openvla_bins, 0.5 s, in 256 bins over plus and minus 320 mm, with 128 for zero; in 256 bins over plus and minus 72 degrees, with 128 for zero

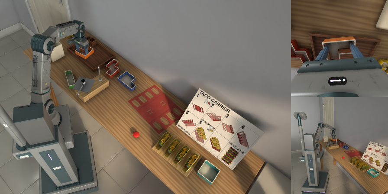R -465 -334 1705, -8 60 79, -84 -47 27, 71. Base. Camera 1300, 7 -60 -80

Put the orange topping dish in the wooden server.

129 128 128 128 128 128 177 134 128 139
